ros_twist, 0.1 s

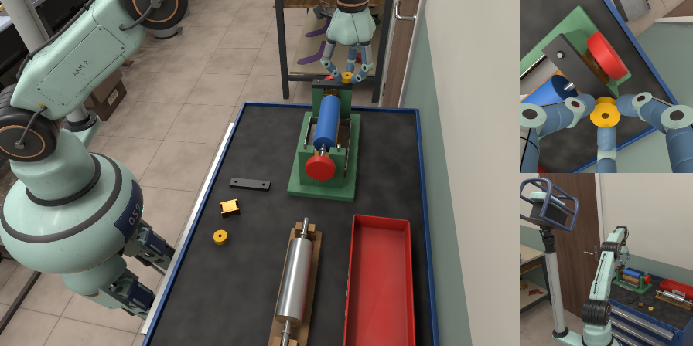R 638 183 1109, 0 0 -100, 98 22 0, 22, tips 0 -20 146, 16 9 146, -16 10 146. Base. Camera 542 -523 1572, -13 67 -74, 99 6 -12

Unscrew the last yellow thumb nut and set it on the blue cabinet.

twist: {linear: {x: -0.003, y: -0.001, z: 0.001}, angular: {x: 0.01, y: 0.02, z: 2.18}}
gripper: {position: 0.007}
thumb: {thumb_x: 0.000, thumb_y: 0.000, thumb_z: 0.000}
index: {index_x: 0.000, index_y: 0.000, index_z: 0.000}
middle: {middle_x: 0.000, middle_y: 0.000, middle_z: 0.000}
cmd_vel: {linear: {x: 0.000, y: 0.000}, angular: {z: 0.00}}
